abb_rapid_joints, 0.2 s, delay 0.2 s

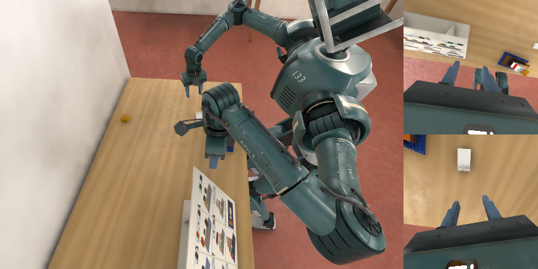R joints 95 41 -108 99 91 -75 -59, 470 -185 89, 1 0 -100, 90 44 0, 52. L joints 136 68 -114 118 114 -99 48, 357 298 302, 0 -1 -100, -1 -100 1, 50. Torso joints 325. Base. Camera 368 623 815, 4 -61 -79, -100 -9 2
T_ROB_R: MoveAbsJ [95.2,41.0,-108.4,99.2,91.3,-74.5,-59.0], vmax, fine, tool0;
T_ROB_R: g_MoveTo 52.5;
T_ROB_L: MoveAbsJ [136.5,68.0,-113.6,118.1,114.3,-99.2,48.2], vmax, fine, tool0;
T_ROB_L: g_MoveTo 50.5;
Set_torso [324.7];
Set_base [0.0,0.0,0.0];

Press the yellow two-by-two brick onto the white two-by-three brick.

T_ROB_R: MoveAbsJ [95.3,41.2,-108.4,99.4,91.2,-74.4,-58.9], vmax, fine, tool0;
T_ROB_L: MoveAbsJ [136.5,67.9,-113.6,118.1,114.3,-99.3,48.3], vmax, fine, tool0;
Set_base [0.1,-7.6,3.2];
